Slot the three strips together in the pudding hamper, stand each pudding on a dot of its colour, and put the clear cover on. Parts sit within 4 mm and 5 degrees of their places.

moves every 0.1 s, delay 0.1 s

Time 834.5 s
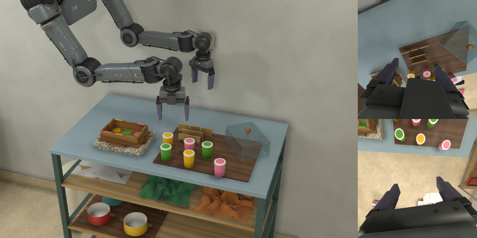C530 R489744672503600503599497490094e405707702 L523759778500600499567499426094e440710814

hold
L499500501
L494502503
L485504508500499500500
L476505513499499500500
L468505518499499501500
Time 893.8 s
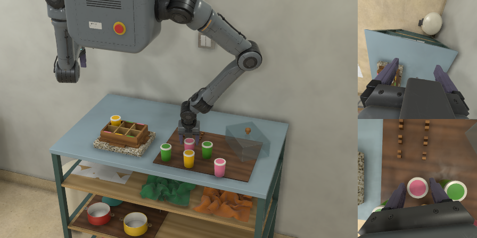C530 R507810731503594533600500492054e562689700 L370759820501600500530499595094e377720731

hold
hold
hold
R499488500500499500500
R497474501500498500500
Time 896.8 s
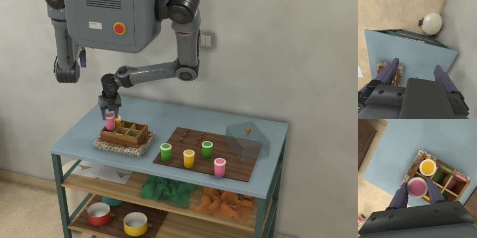C530 R413789756489594531594500535048e503711722 L370759820501600500530499595094e377720731

R499511499
R499516500
R500518501
R501517500
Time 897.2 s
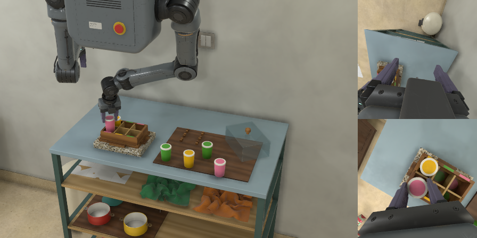C530 R413794755489594531594500535048e502711723 L370759820501600500530499596094e377720731

R500513500
R500509500
R500506500500500500508
R500503500
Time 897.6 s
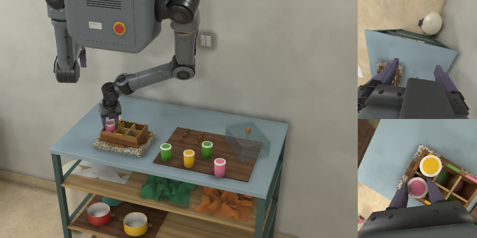C530 R413800756489594531594500535048e500710724 L370759820501600500530499596094e377720731

hold
hold
hold
hold
R501491499
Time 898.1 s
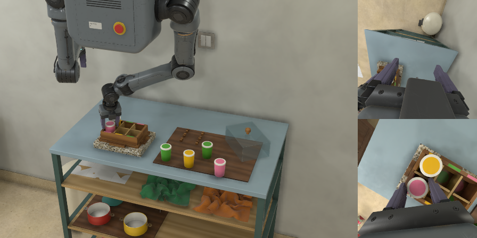C530 R413801756489594531594500535056e499710724 L370759820501600500530499596094e377720731

R503482497
R510483493500499500500
R518489488500498500510
R530494482500497500500
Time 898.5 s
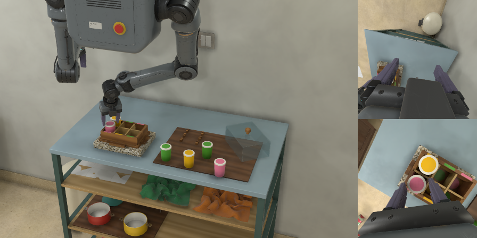C530 R415795754488594531593500536056e504710723 L370759820501600500530499596094e377720731

R540498477500496500500
R546501474499496500500e547491494
R546503473499496500500e545487496
R546504473500496500500e542482500
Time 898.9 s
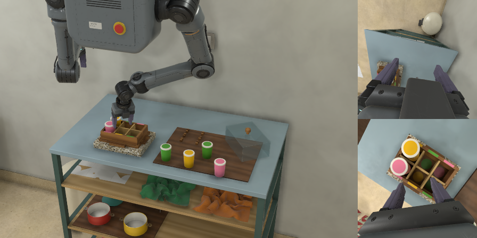C530 R432794744487594530591500540066e522708721 L370759820501600500530499595094e377720731

R547505474500496500500
R547506474500496500500
R547506474500496500500e534481496
R547507474500495500500e536486479
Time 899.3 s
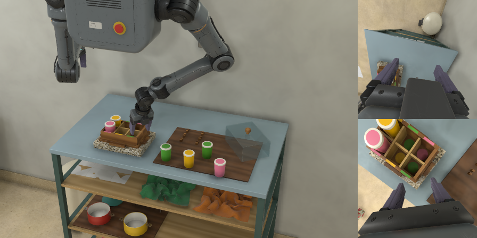C530 R452796733485594529589500546066e539699722 L370759820501600500530499596094e377719731

R546507473500495500500e536489465
R542506476500496500500e532491459
R536506480500497500500e527492458
R527505485500498500500e519493464
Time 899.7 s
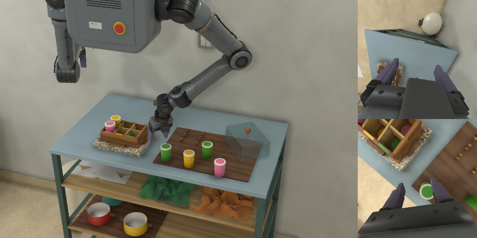C530 R473798721483595528585500552066e555693709 L370759820501600500530499595094e377720731

R519503490500498500500e511495475
R509501496e505497487
hold
R500500500
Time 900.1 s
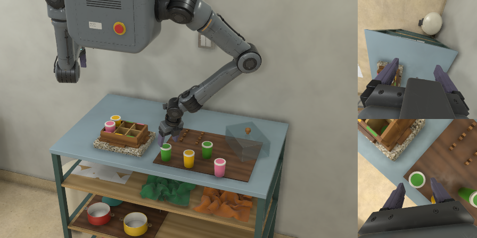C530 R482800716482595527584500554066e561691698 L370759820501600500530499596094e377720731

hold
R500502500
R497509503e494508497
R494517505e490513494
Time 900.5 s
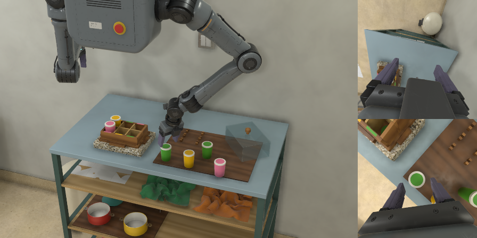C530 R482800717482595527584500554066e561691698 L370759820501600500530499596094e377719731

R495519505e488512497
R497517505
R498511504
R499506502500500500480
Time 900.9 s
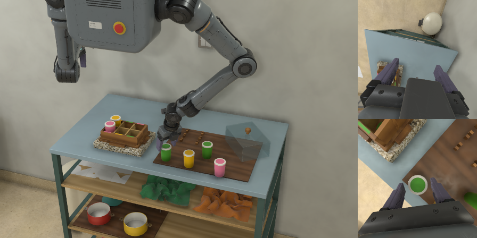C530 R480808719482595527584500554066e556695697 L370759820501600500530499595094e377719731

R500504501
R500502501
hold
R500500500
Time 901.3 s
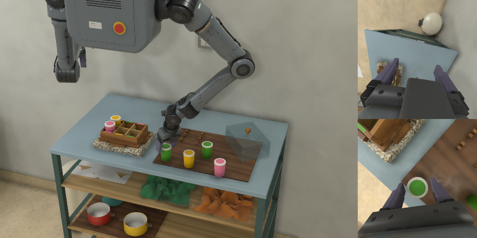C530 R479810719482595527584500554066e555697697 L370759820501600500530499596094e377719731

hold
hold
hold
hold
R499490501
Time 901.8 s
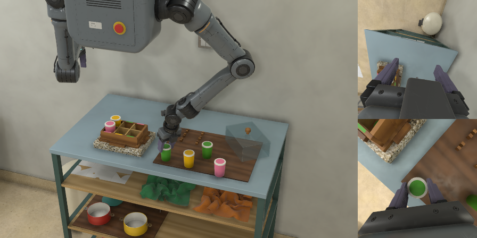C530 R479810719482595527584500554048e555697697 L370759820501600500530499596094e377719731

R497478503
R489471511
R479468519500499500500
R472470526
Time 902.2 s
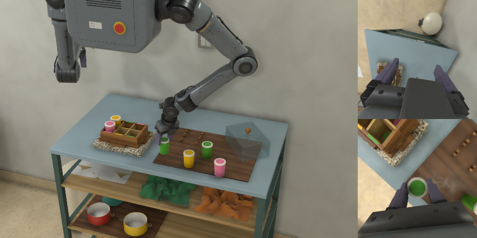C530 R476800722482595527584500555048e558694698 L370759820501600500530499595094e377719731

R470474529
R467477531500499500500
R466480532
R465482533500499500500
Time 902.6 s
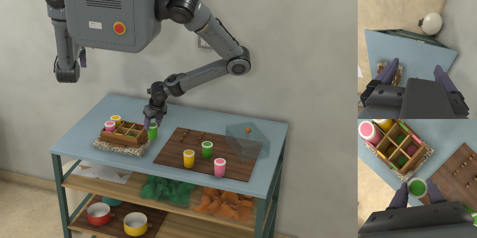C530 R462789736482595527583500556048e553696704 L370759820501600500530499596094e377719731

R465485533
R465487533500499500500
R464490533
R464494533500499500500
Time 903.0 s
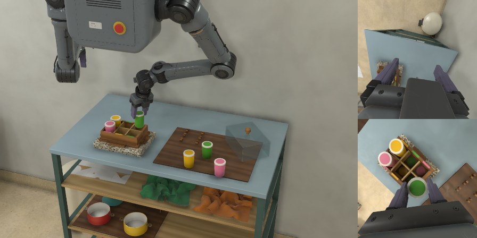C530 R446782750481595527582500557048e540704711 L370759820501600500530499596094e377719731

R466499532e462511516
R474508525e470507514
R482515516500499500500
R492517509
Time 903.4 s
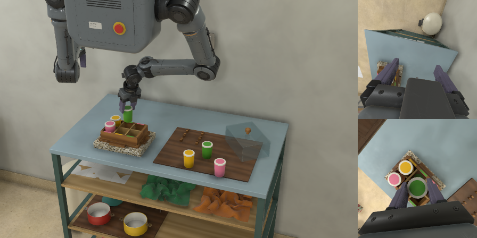C530 R433784763481595526582500558048e524709718 L370759820501600500530499596094e377720731

R498515503
R501509500
hold
hold
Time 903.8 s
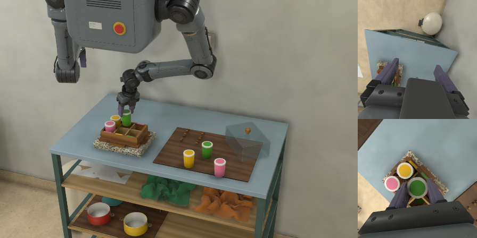C530 R431789764481595526581500558048e520708721 L370759820501600500530499595094e377720731

hold
R500505500
R500511501
R500516500
R500518500
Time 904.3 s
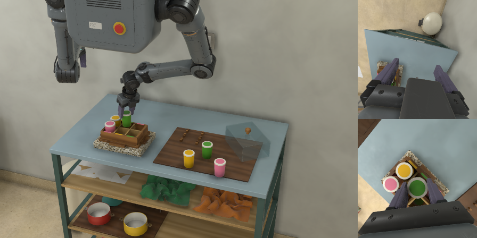C530 R432792764481595527581500558048e520708722 L370759820501600500530499596094e377720731

R500517500
R500513500
R500509499
R500506499500500501508
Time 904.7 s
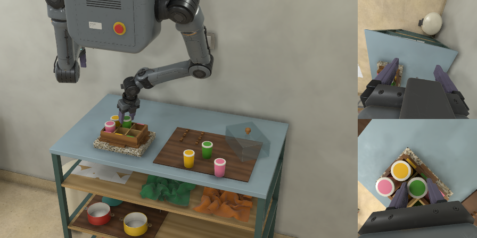C530 R431799764481595527581500558048e517708723 L370759820501600500530499596094e377720731

R500503500
hold
hold
hold
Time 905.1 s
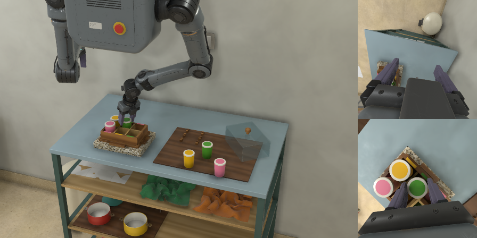C530 R431801764480594527581501558056e517708723 L370759820501600500530499596094e377720731

hold
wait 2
R501491499
R502483497
R507484493500503500500
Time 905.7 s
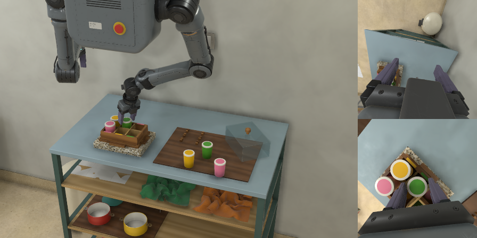C530 R432798764480594527581501558056e518708722 L370759820501600500530499596094e377720731

R513489488500505499510
R523494480500508499500e523500481
R532497474500511500500
R537499469500512500500
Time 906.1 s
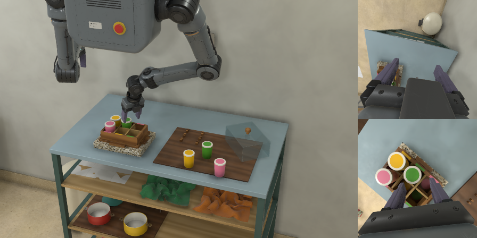C530 R440794757484595528587500550066e526708718 L370759820501600500530499596094e377720731

R538501467500512500500
R539502467500512500500
R540503467500513500500
R540504468500513500500
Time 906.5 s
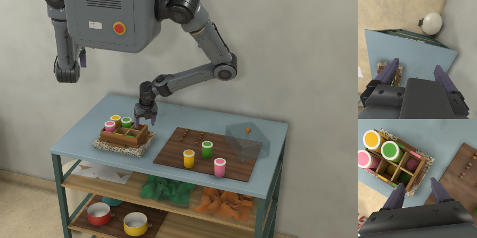C530 R457794743489595531595500533066e541704709 L370759820501600500530500596094e377719731

R539504468500513500500
R539504467500513500500
R539505467500512500500e520488481
R539505467500512500500e518489480
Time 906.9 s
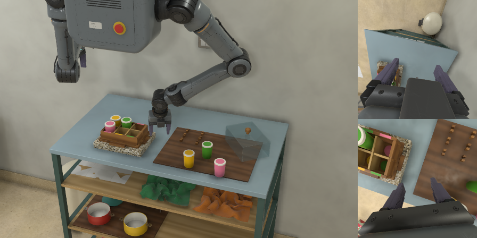C530 R475796728495595532599501513066e553697702 L370759820501600500530499596094e377719731

R539505467500513499500e515490478
R539505468500513499500e514491469
R538506467500512500500e513490467
R535506470500511500500e511489471
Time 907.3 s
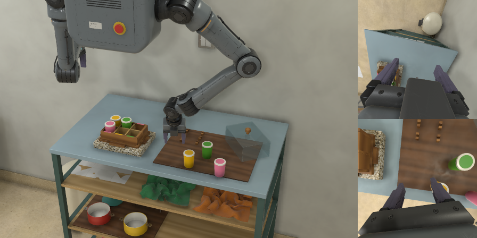C530 R492798713502595532600500493066e560693691 L370759820501600500530499595094e377720731

R530504476500510500500e508490472
R522503482500508500500e505493478
R515503487500505499500
R507502494
